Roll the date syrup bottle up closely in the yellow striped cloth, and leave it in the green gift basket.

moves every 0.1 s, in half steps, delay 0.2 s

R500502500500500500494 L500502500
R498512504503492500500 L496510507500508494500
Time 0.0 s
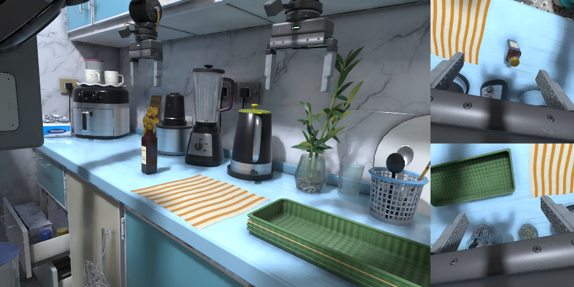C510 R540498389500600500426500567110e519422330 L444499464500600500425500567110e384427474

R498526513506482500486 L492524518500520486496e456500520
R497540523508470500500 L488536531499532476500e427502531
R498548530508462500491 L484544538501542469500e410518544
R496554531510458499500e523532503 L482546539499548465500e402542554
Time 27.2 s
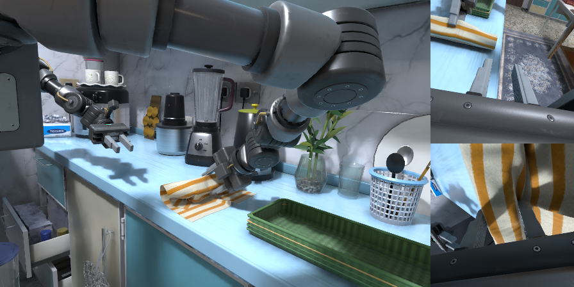C510 R497566432443559557542581458046e536493336 L435545441567531433429499429031e333491496

hold
R503500494500500500508
R512496486
R520494478500500500509
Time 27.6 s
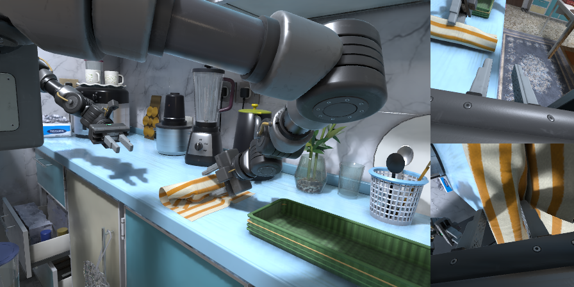C510 R497566432441554560539584462052e536495335 L435545441567531433429499429031e333491496

R525496474
R526492472489500491514e507458485
R526482475472500474500e507414513
R512484489457500458505
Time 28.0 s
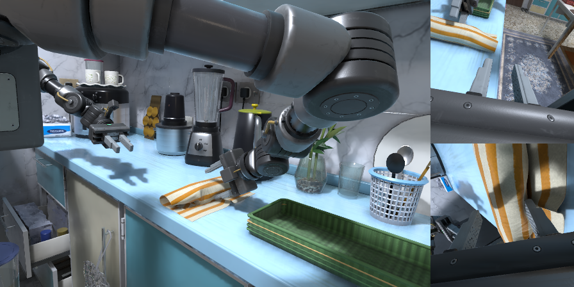C510 R501564428441554560538584462066e537494330 L435545441567531433429499429031e333491496

R490498510446500446500
R477514522442500442500
R478526524442500442500
R484530518446500446490
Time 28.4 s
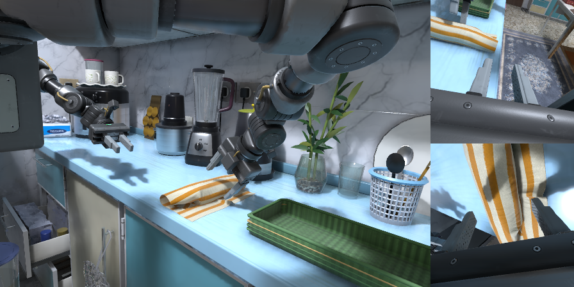C510 R503562426458581542557559443084e536476341 L435545440567531433429499429031e333491496

R491528511454500452500
R496520504467500465500
R497510500483500483500
hold
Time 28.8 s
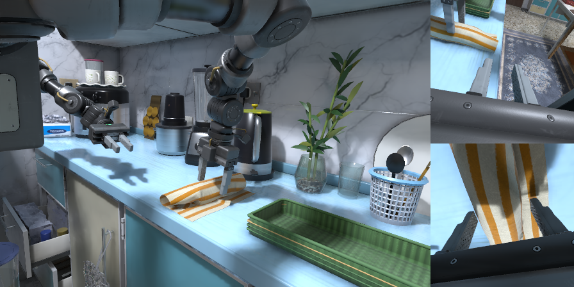C510 R499567430492599508570511429075e519466373 L435545441567531433429499429031e333491496

R501502499
hold
hold
hold
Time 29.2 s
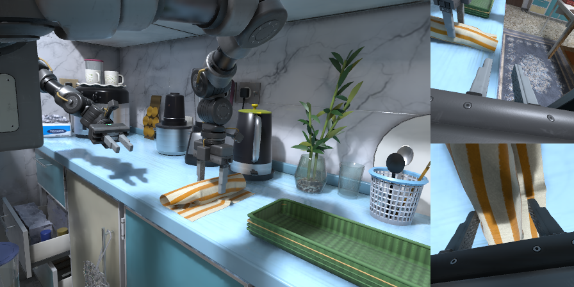C510 R499568430500600500570500429074e513465380 L435545441567531433429499429031e333491496

hold
hold
R501502499500500500460
R501502499500500500460
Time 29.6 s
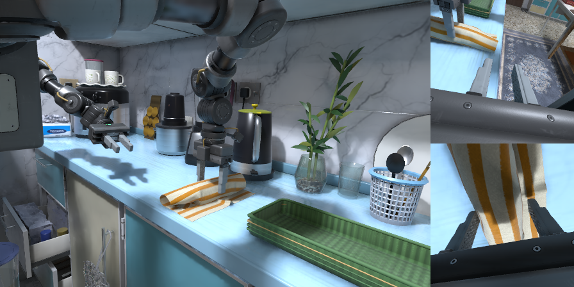C510 R499568430500600500570500429074e513465380 L435545441567531433429499429031e333491496

R500502500500500500460
R500502500500500500472
hold
hold
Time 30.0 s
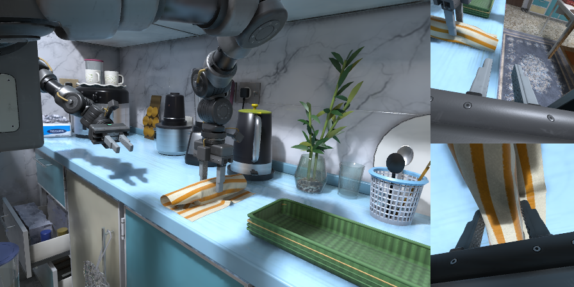C510 R499568430500600500570500429047e513465380 L435545441567531433429499429031e333491496

R500502500503500503500
R499498501512500513500
R497496503526500525500e554504435
R496494501537500536500
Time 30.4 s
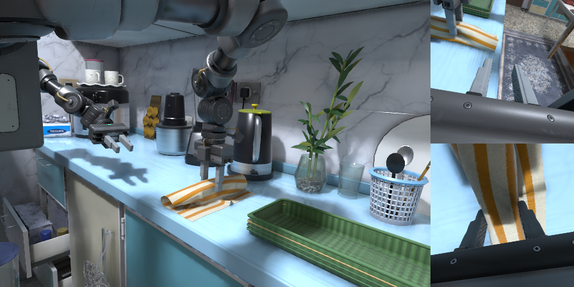C510 R499568430499600501570501429046e514465379 L435545441567531433429499429031e333491496

R497492500546500545500
R499492501551500551500
R499494501552500552500
R499498501548500548500
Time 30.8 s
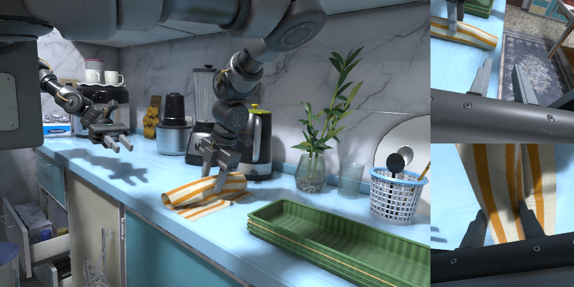C510 R498567430476594524566534433046e528470361 L435545441567531433429499429031e333491496

R499500501543500542500
R500500503536500535500e508560442
R499500501526500525510
R499500501514500512506
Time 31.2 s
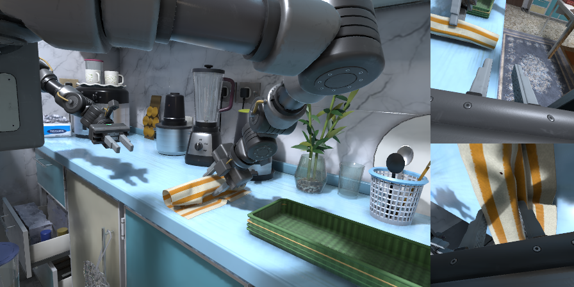C510 R498566430450571550550570449046e536488338 L435545441567531433429499429031e333491496

hold
hold
hold
hold
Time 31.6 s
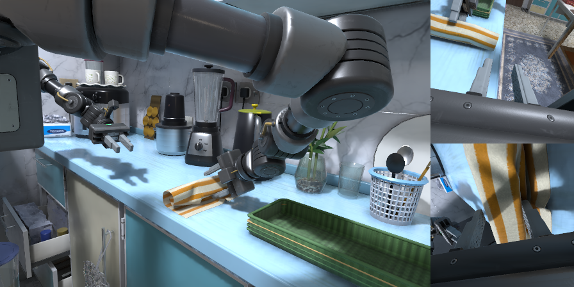C510 R499566430441554560539584462052e537494333 L435545441567531433429499429031e333491496

R503502497500500500508
R510496490
R516492482500500500514
R522494476
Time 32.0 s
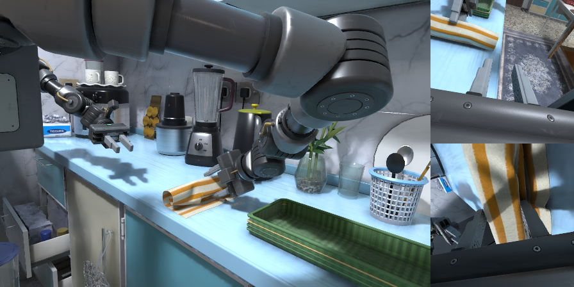C510 R499566430441554560539584462052e537494333 L435545441567531433429499429031e333491496

R526494472494500497513
R526486472478500480500
R519482482461500462505
R497492503449500449500
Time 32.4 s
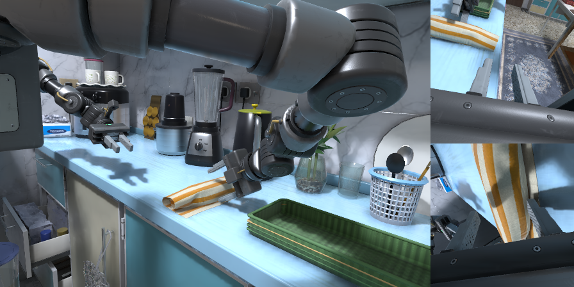C510 R502564426441555560539584461073e538492329 L435545441567531433429499429031e333491496

R480510519443498443500e458394645
R477522525442498442500
R482528522443500443490
R490528512452500449500
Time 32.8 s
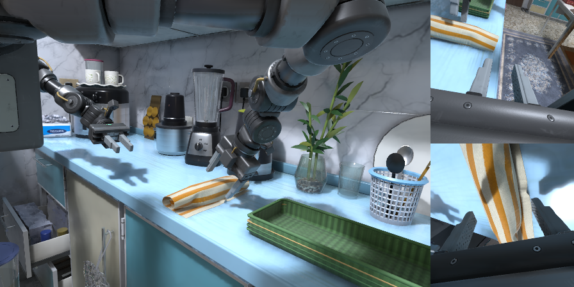C510 R503562425464586536560551439084e535473345 L435545440567531433429500429031e333491496

R494522506463500461460
R497514500479500478460
R499506499492500491472
hold
